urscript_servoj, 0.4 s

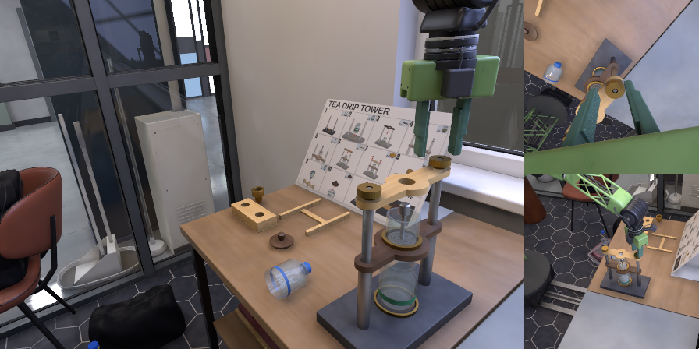R joints 11 60 54 0 66 118, 1103 -197 267, 0 0 -100, 78 -63 0, 39. Torso joints 736. Base. Camera 625 -455 445, 49 79 -37, 83 -55 -8
servoj([0.1864, 1.0545, 0.9412, 0.0015, 1.1456, 2.0607])
rq_move(159)
set_torso([0.736])
set_base([0.000, 0.000, 0.0000])

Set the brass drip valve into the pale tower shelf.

servoj([0.1364, 0.9998, 1.0395, 0.0747, 1.0649, 2.0762])
rq_move(122)
set_base([0.000, 0.000, 0.0001])
